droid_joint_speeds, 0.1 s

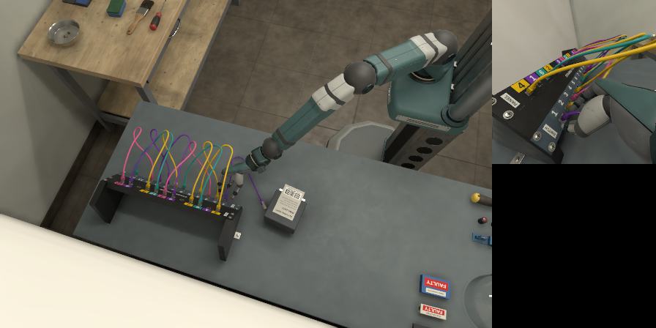R joints -46 73 57 -13 66, 618 629 914, 3 82 -57, 100 -2 2, 12, tips 15 26 124, 16 64 125, 7 43 71. Torso joints 672. Base. Camera 381 933 2090, 16 -34 -93, -95 -31 -5

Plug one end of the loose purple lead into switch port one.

[0.00, -0.07, 0.07, 0.00, 0.00, 0.85, 0.000, 0.000, 0.000, 0.000, 0.000, 0.000, 0.000, -0.001, 0.022, 0.000, 0.000, 0.000, 0.00]
